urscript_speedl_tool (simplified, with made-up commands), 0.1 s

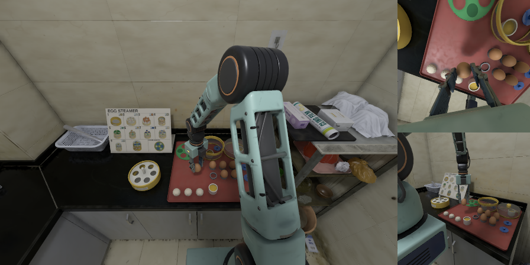R -10 639 465, 1 100 0, 77 -1 64, 41. Base. Camera 763, 0 66 75, 100 0 0

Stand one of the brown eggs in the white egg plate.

speedl(in_tool([0.123, -0.193, -0.030, 0.00, 0.00, 0.00]), a=5)
rq_move(185)
set_base([0.000, 0.000, 0.00])
